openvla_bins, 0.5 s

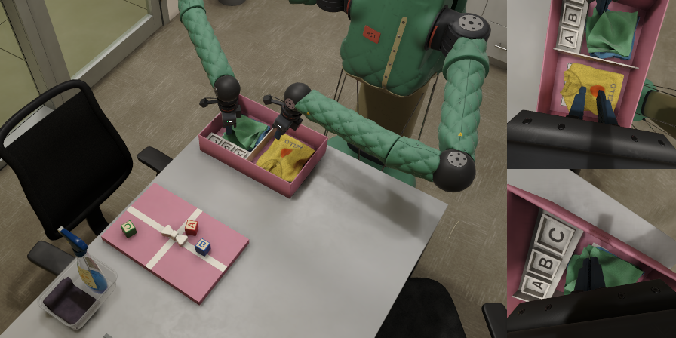R -90 -141 2034, -1 61 79, -13 -78 61, 2. L 90 -121 1884, -22 48 85, 57 -65 51, 21. Base. Camera 2324, 1 -61 -79

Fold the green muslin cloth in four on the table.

132 112 114 127 133 134 0 128 128 128 128 128 128 48 128 128 128
